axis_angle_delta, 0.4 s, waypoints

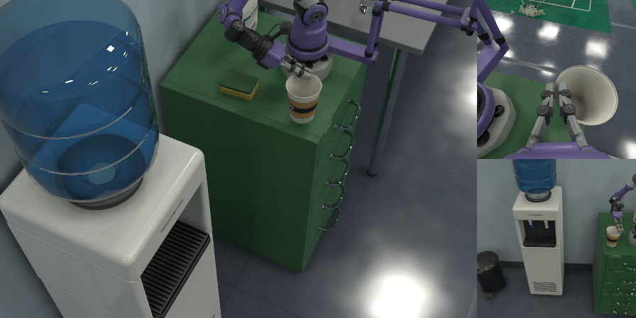R 161 59 231, -18 86 -49, 96 26 11, 4. Camera 1262 459 1432, -52 -29 -80, -45 89 -2

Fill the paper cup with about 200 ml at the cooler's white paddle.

position: 0.6 0.2 0.1; rotation: 0.10 -0.04 -0.99 1.7; gripper: 0.0
